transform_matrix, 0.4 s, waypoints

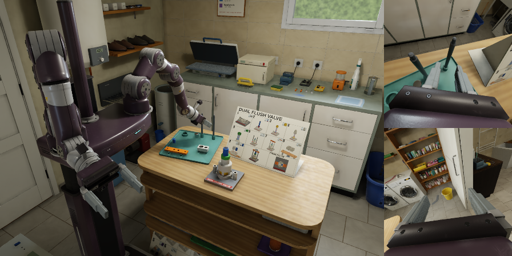R 447 -332 1277, 94 -16 -31, -20 -98 -10, 94. L 148 713 964, 37 67 -64, 88 -48 0, 36. Base. Camera 874 -706 1746, -45 77 -45, 86 50 -1
right matrix: 0.286 -0.199 0.937 0.447 -0.151 -0.975 -0.162 -0.332 0.946 -0.095 -0.309 1.277; gripper: 0.094
left matrix: 0.304 0.879 0.368 0.148 0.565 -0.477 0.674 0.713 0.767 0.003 -0.641 0.964; gripper: 0.036
base: 0.000 0.000 0.000

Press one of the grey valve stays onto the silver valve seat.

right matrix: 0.287 -0.200 0.937 0.447 -0.152 -0.975 -0.161 -0.332 0.946 -0.096 -0.310 1.277
left matrix: 0.301 0.882 0.364 0.154 0.567 -0.472 0.675 0.725 0.767 0.003 -0.641 0.952
